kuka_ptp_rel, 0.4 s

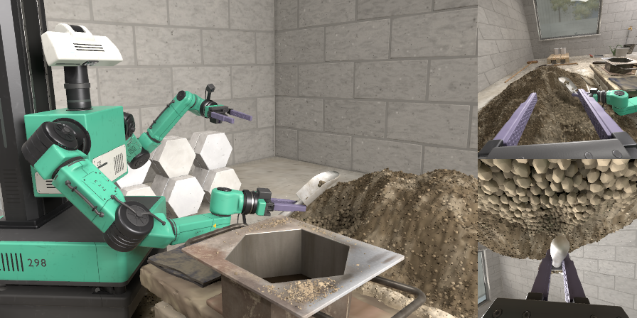R joints 43 12 -71 71 -42 -35 100, 644 68 250, 93 32 -17, -30 94 13, 17. L joints -17 51 57 124 112 -66 152, 454 340 473, 77 -61 -17, -62 -79 0, 80. Torso joints 55. Camera 580 -1072 633, -9 97 -21, 100 9 -3

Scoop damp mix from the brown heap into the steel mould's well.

R: PTP_REL {A1 0.06, A2 -0.04, A3 -0.01, A4 -0.02, A5 0.07, A6 -0.02, A7 -0.05}
R: GRIP(0.0)
